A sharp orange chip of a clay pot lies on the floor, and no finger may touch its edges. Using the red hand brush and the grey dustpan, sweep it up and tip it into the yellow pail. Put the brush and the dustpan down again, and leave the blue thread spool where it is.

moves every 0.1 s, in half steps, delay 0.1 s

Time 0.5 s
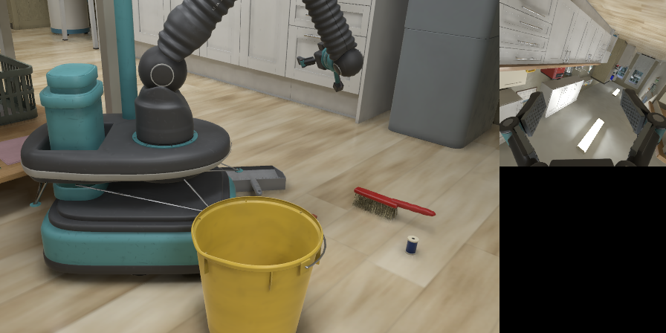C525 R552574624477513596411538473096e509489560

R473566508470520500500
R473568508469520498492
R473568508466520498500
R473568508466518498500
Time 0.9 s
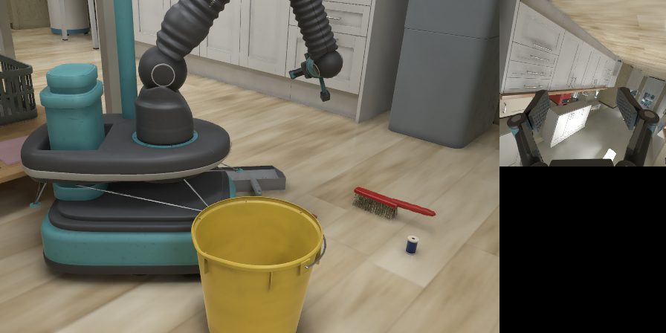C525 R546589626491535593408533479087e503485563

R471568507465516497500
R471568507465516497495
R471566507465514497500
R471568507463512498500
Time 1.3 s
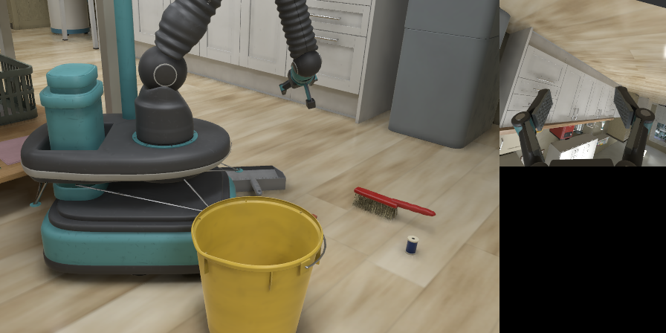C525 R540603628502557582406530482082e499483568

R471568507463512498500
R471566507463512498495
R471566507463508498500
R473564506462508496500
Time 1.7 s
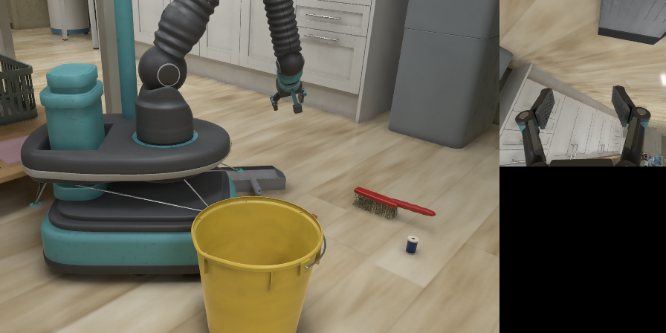C525 R534618630509576564405526482077e496484576

R471564504462506496500
R470562505463506498496
R473562506462506499500
R473560506462504499500
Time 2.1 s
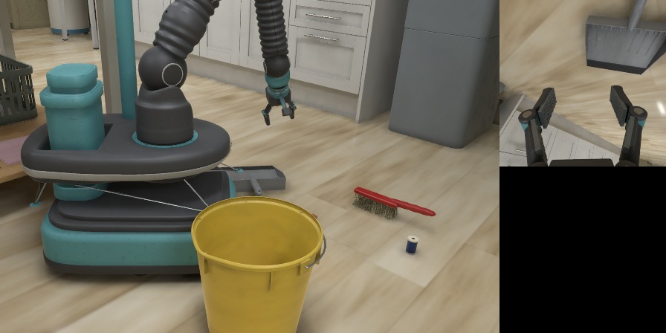C525 R528631631512591540405522479073e495488588

R474560507463504498497
R473560506463504498495
R474558504465504499500
R477552504467504500500
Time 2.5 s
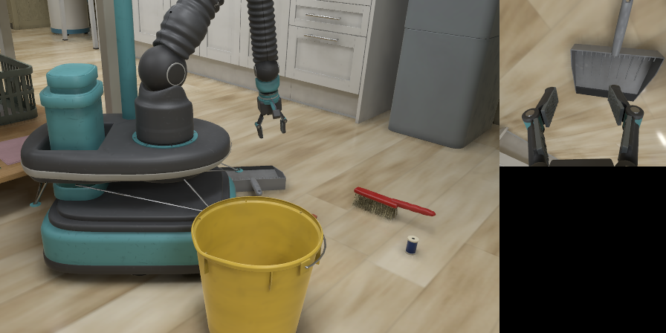C525 R522644632514598514404517477068e495495603

R480548505469504501500
R477552504467506502500
R473558506466506501495
R473560506463506501500
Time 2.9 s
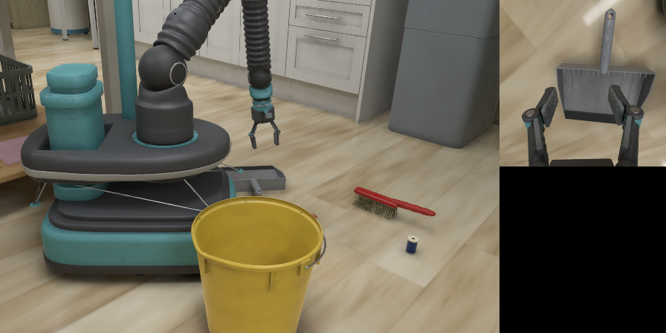C525 R517656633513599489403510477063e494506617

R473560506464508502500
R473560506466508504500
R473554506469508504497
R480542505476506503500
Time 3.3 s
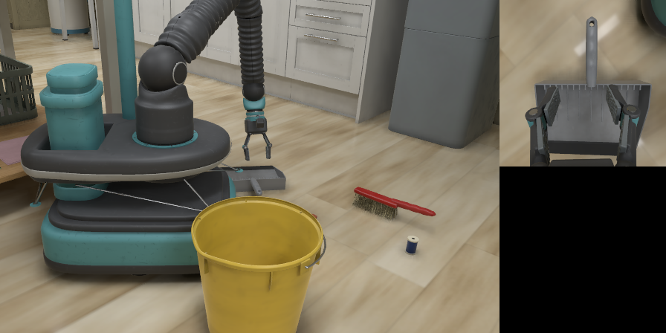C525 R512668634509593463402502481060e492522631

R487528504486506502500
hold
R499504499499500501500
hold
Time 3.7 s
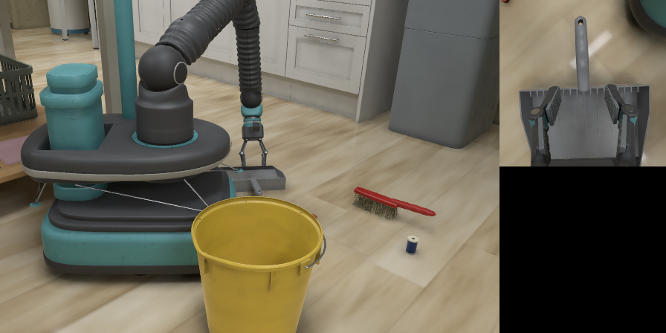C525 R510672635507590457401500483060e492528634

R500500500500500500500
R500502500
R502514493
R504530483
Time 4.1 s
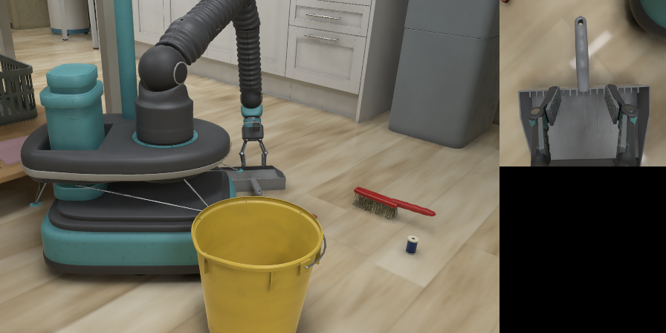C525 R510673634507590457401500483060e492529635

R506550473
R506562468
R506564468
R504556472
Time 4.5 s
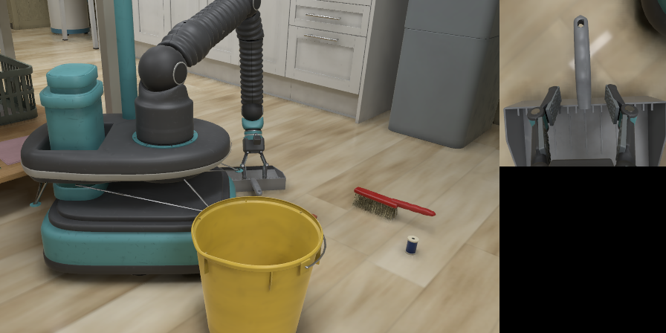C525 R511686628507590457401500483060e497539636

R503542479
R501528486
R500514494
hold
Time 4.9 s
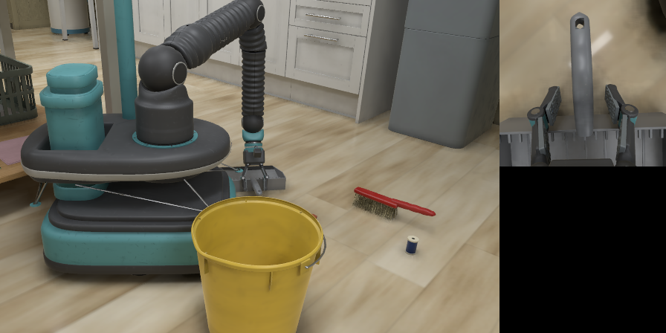C525 R512692624507590457401500483060e500545637

hold
R500498500500498500460
R500498500500498500460
R500500500500500500460
R500500500500500500460
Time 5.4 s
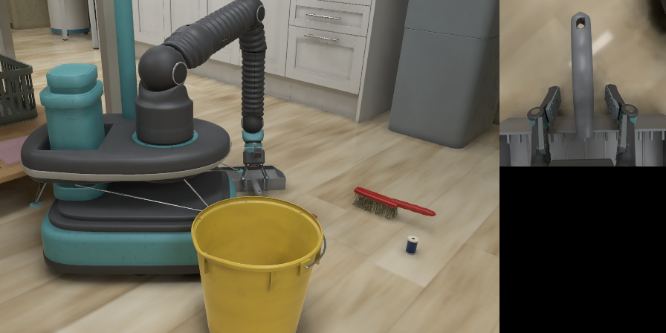C525 R512692625507590457402500483053e500545637

R501500499500500500460
R500500500500500500473
R500500500
hold
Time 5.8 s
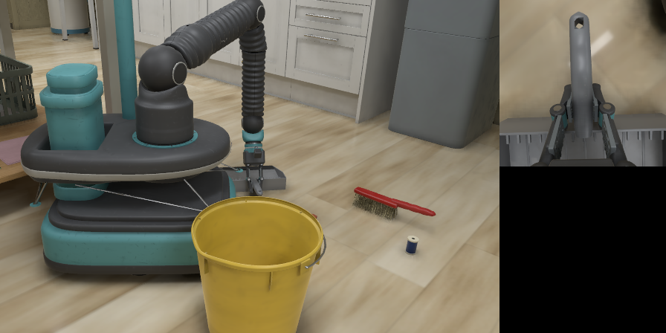C525 R512692625507590457402500483020e500545637

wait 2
R500478500506500500500
R501452499513502502500
R511422498517504501500
R527408492517506501500
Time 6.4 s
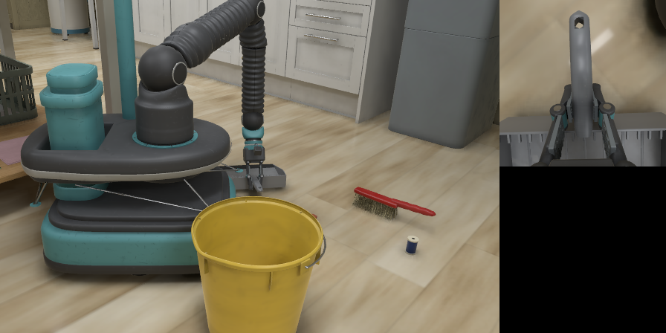C525 R512686624507592461401500483020e500534633

R555422480518508500500
R580450469520506501500
R594476461515498502500
R600492456513492502500
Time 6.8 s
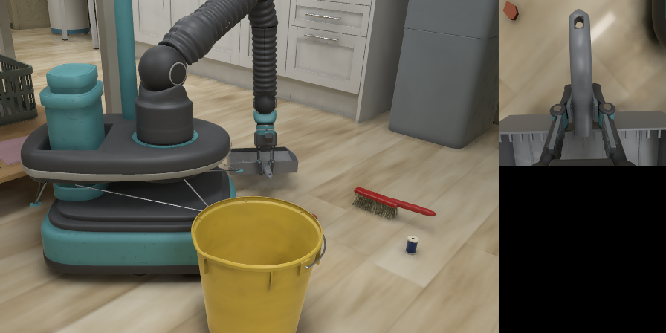C525 R525672619505596473401501487020e510521617

R597500446508490500500
R587500436504492499500
R575500422
R563500412
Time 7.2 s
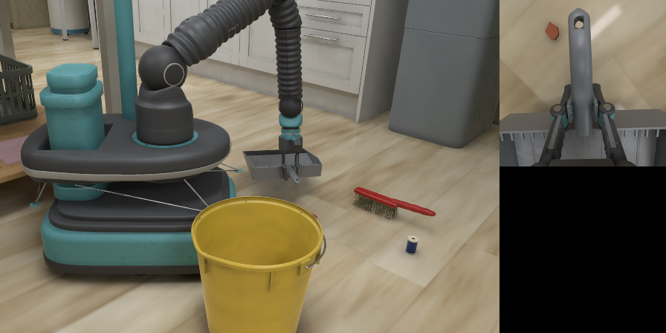C525 R545672607505597478402501481020e522522603

R551500404501504501500
R541500399501506501500
R533500396501510501500
R527500392501510501500
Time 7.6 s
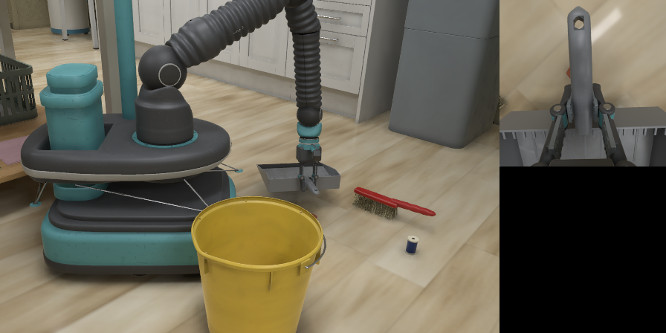C525 R555672585504597478401500484020e531522586

R522500392501510501500
R516500392503510500500
R513500392503510500500
R512500390501508501500
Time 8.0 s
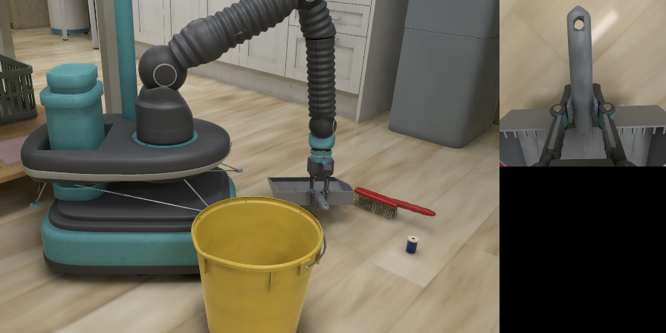C525 R559672562501598479400499492020e537522567

R511500389
R509500390501502499500
R510500392
R510500392501500499500
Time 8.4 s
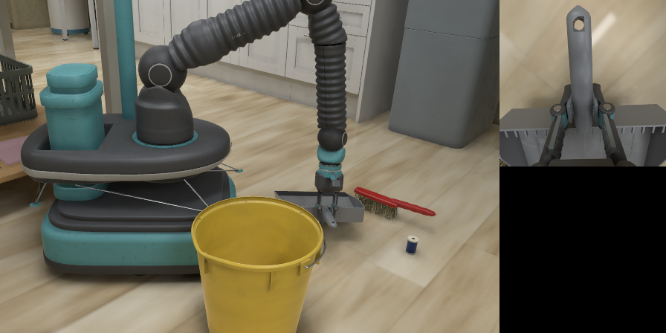C525 R561673538500598479400499495020e538522548

R512502390500498497500
R510510394
R509536411
R507560432501502501500
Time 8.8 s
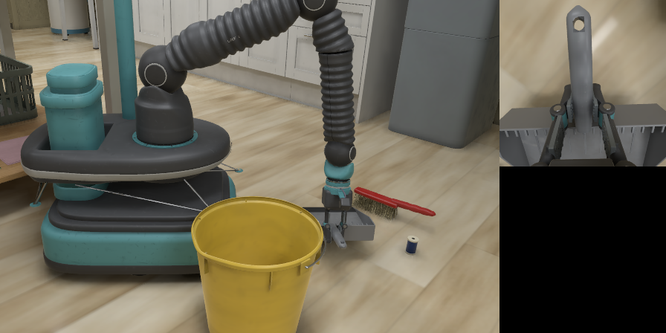C525 R564675515502598479400500494020e538526531

R503570465
R502566490
R500550503
R500532503
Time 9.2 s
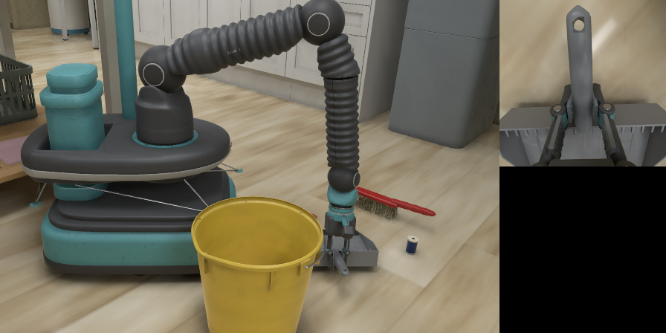C525 R564689509501598480400500495020e542539526

R501516501
hold
hold
R500502500
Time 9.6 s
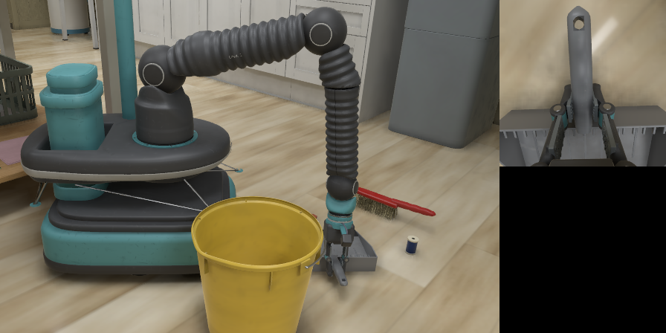C525 R564692509501598480400500495020e543541526

R500502500500500500539
hold
hold
hold
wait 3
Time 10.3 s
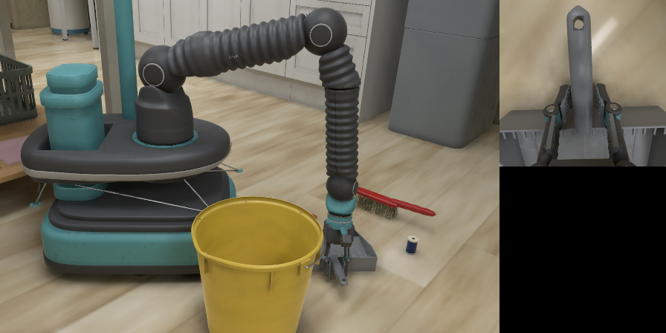C525 R564692509501598480400500495051e543541526

hold
hold
hold
R500476503
R501450507
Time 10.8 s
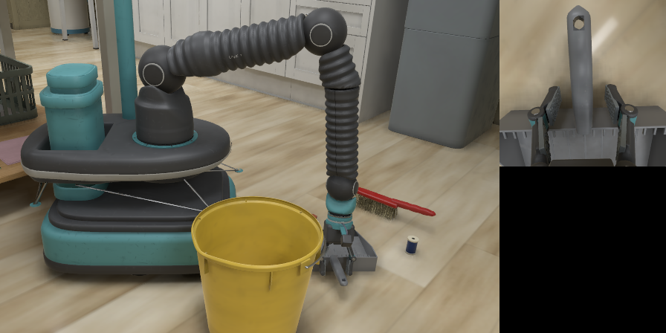C525 R564690509501598480400500495059e542539526

R504422513499498499500
R506408522497496497500
R523412541495490497500
R540432563492484497500
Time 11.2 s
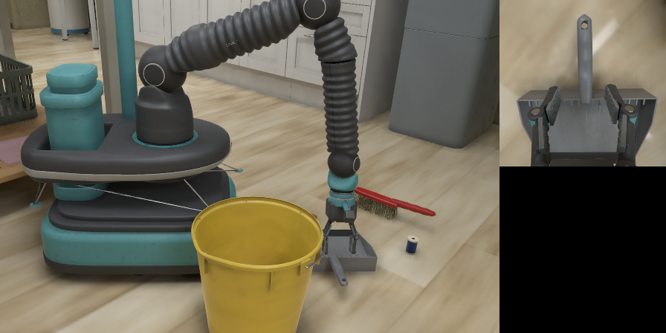C525 R567672514504597478400502491059e537523532

R554460578490478498500
R563480586489474499500
R567492587487474501500
R569492589489476499500
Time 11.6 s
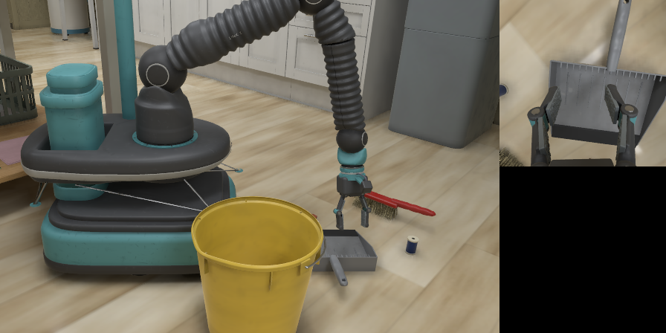C525 R579666532509595471404501474059e538522549

R567492587489476499500
R567490587487476498500
R566492589489476497500
R569490589490478495500
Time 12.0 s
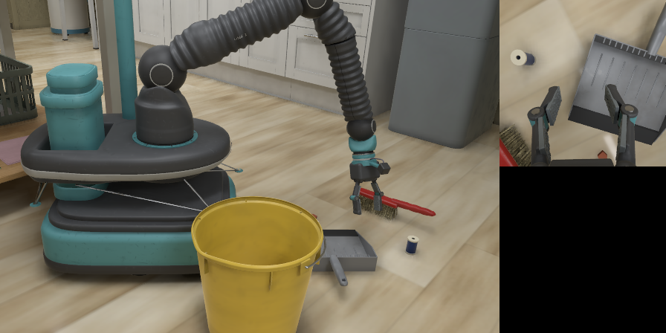C525 R594664551515592465410499457059e539526565

R569490589490478495500
R567492587489478494500
R567492587489478494500
R569490589489478494500
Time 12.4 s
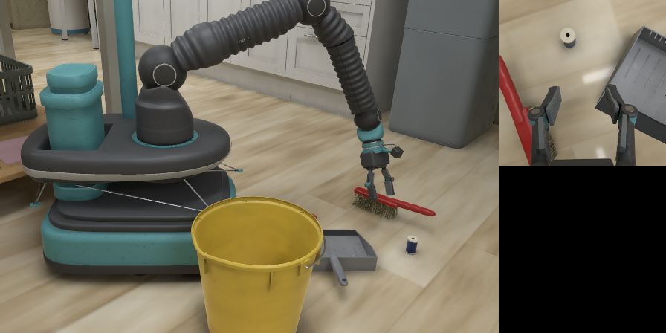C525 R609663569525589461418498443059e540533577

R569490589489478491500
R567494587491478490500
R565510579494478490500
R560528564498478491500
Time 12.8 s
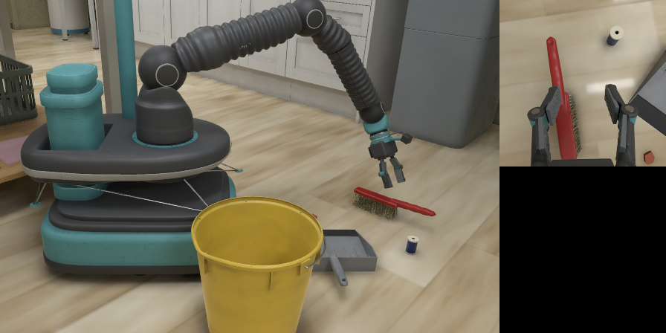C525 R623662588536584459427498431059e540543588

R540540536500484494500
R521538511502492496500
R507526499
hold
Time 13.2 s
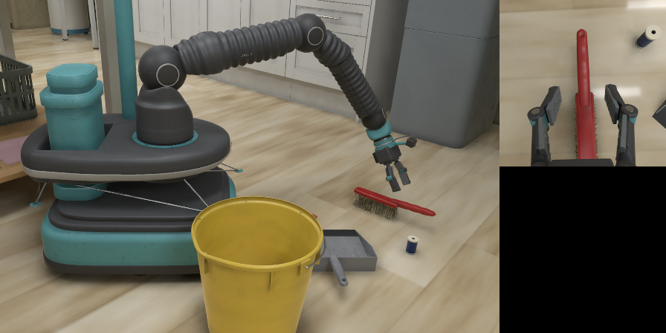C525 R629669593541583462433500426059e542552590

R501500499
hold
R501502499
R506512495
R513526488
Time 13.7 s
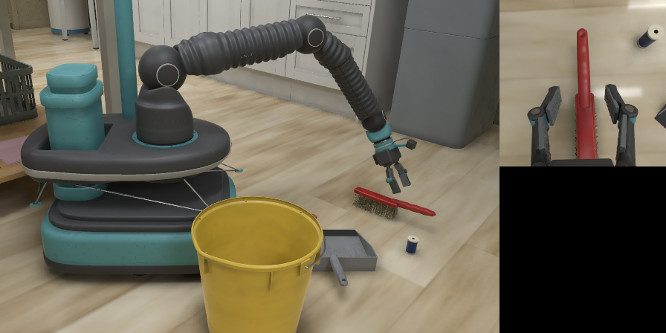C525 R629670592542583462433500426059e542554589

R521546479
R527560473500498500500
R530560473
R527552476
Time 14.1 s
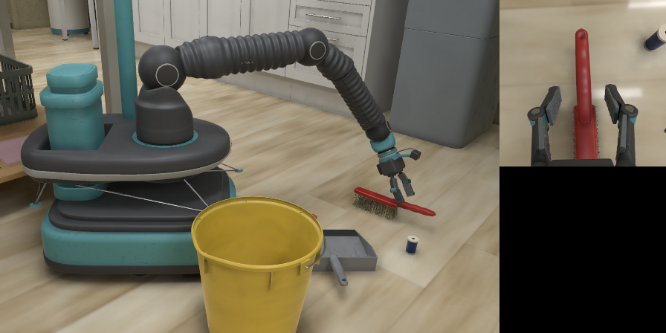C525 R634680588541583463433500426059e545566586

R519540483
R513528488
R507514493
hold
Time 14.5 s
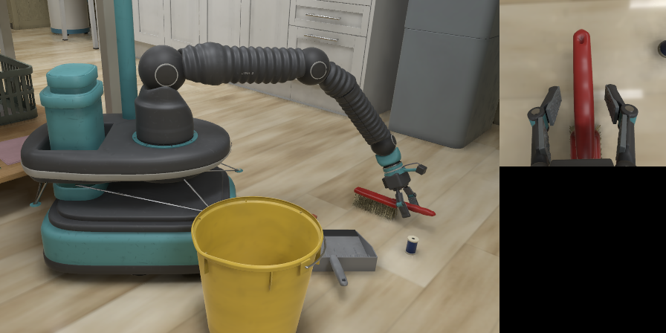C525 R638688584542583463433500426059e546575584

hold
R500498500500500500460
R500500500500500500460
R500500500500500500460
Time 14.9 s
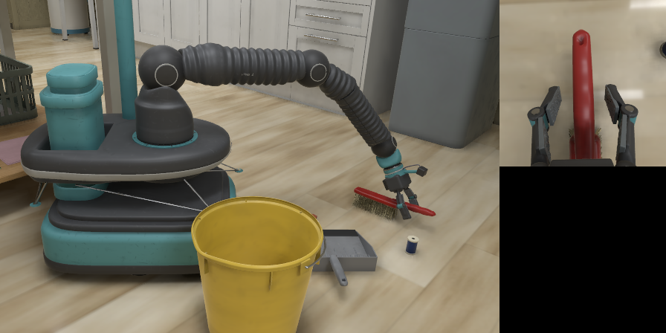C525 R638688584542583463433500425059e546575584

hold
R500498500500500500460
R500498500500500500471
hold
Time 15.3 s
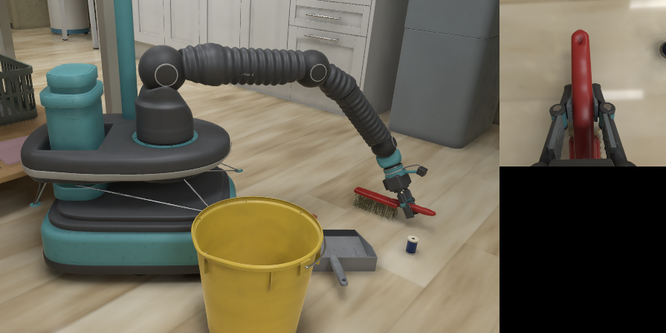C525 R638688584542583463433500425021e546575584

hold
hold
hold
hold
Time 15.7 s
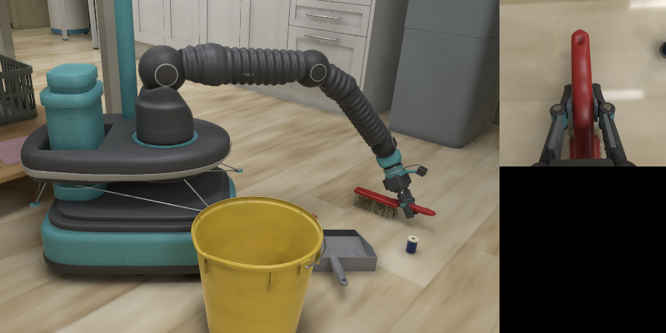C525 R638688584542583463433500426020e546575584

hold
R500478500500502500500
R493458504
R467448514500498500500
R436456522500492500500
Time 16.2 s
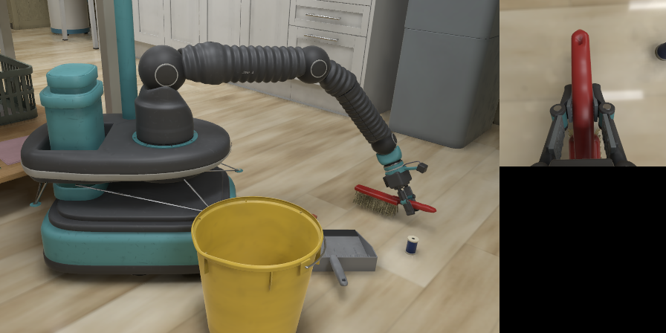C525 R637683585542582462433500426020e545566585

R423472528500480500500
R425488530500470500500
R428498527501466501500
R430498527500464503500
